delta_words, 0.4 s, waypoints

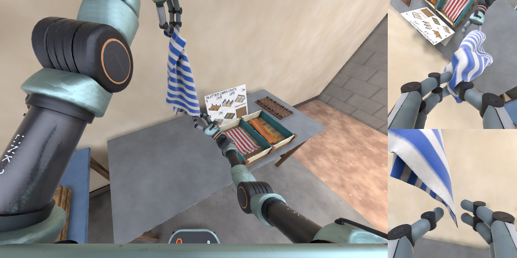R 20 532 574, -69 -25 68, 70 0 72, 26, tips 0 -22 146, 12 21 147, -12 21 147. L -72 104 549, 11 93 35, -42 36 -83, 0, tips 0 7 145, 12 -7 145, -12 -4 147. Base. Head 0 48. Camera 852, 0 74 67, 100 0 0

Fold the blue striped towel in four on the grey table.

R right 0 close 13t500507500i500491500m500493500 L right 0t500471481i500521489m500523487
